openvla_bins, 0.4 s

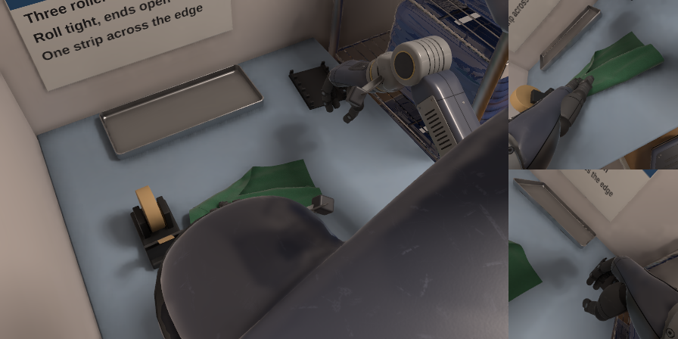R 168 -115 984, -2 57 82, -62 -65 44, 24, tips 15 27 124, 24 66 125, 6 66 125, -10 40 66, -22 39 59. L -2 144 882, 8 69 72, 43 63 -65, 30, tips 55 -104 75, 27 -143 97, 4 -155 100, -18 -145 97, -40 -123 85. Base. Camera 1643, -3 -62 -78

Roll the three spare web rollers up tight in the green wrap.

128 128 128 128 128 128 63 128 128 128 128 128 128 128 128 128 128 128 128 128 128 128 107 110 146 128 128 128 79 128 128 128 128 128 128 128 128 128 128 128 128 128 128 128 128 128 128
